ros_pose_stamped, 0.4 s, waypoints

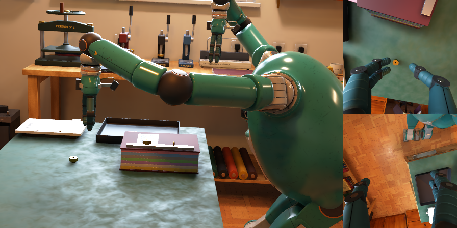R 308 -226 281, 0 0 -100, 0 100 0, 126, tips 0 -75 146, 12 74 147, -12 74 147. L 602 361 130, 2 0 -100, -40 92 0, 39, tips 0 29 145, 12 -28 146, -12 -28 147. Base. Camera 69 1699 538, 20 -95 -25, -97 -22 5
right_pose: {position: {x: 0.3084, y: -0.2262, z: 0.2808}, orientation: {x: -0.001, y: 1.000, z: 0.001, w: 0.001}}
right_gripper: {position: 0.1261}
right_thumb: {thumb_x: 0.0000, thumb_y: -0.0749, thumb_z: 0.1456}
right_index: {index_x: 0.0115, index_y: 0.0736, index_z: 0.1467}
right_middle: {middle_x: -0.0115, middle_y: 0.0736, middle_z: 0.1467}
left_pose: {position: {x: 0.6020, y: 0.3608, z: 0.1299}, orientation: {x: -0.206, y: 0.979, z: 0.000, w: 0.009}}
left_gripper: {position: 0.0394}
left_thumb: {thumb_x: 0.0000, thumb_y: 0.0286, thumb_z: 0.1453}
left_index: {index_x: 0.0115, index_y: -0.0276, index_z: 0.1463}
left_middle: {middle_x: -0.0115, middle_y: -0.0281, middle_z: 0.1469}
base: {forward: 0.0000, left: 0.0000, turn_left: 0.000}

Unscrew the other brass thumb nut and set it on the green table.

right_pose: {position: {x: 0.3086, y: -0.2260, z: 0.2804}, orientation: {x: -0.001, y: 1.000, z: 0.001, w: 0.001}}
left_pose: {position: {x: 0.5314, y: 0.3565, z: 0.1415}, orientation: {x: 0.189, y: 0.982, z: 0.001, w: 0.003}}
left_gripper: {position: 0.0392}
left_thumb: {thumb_x: 0.0000, thumb_y: 0.0283, thumb_z: 0.1452}
left_index: {index_x: 0.0115, index_y: -0.0281, index_z: 0.1462}
left_middle: {middle_x: -0.0115, middle_y: -0.0282, middle_z: 0.1469}
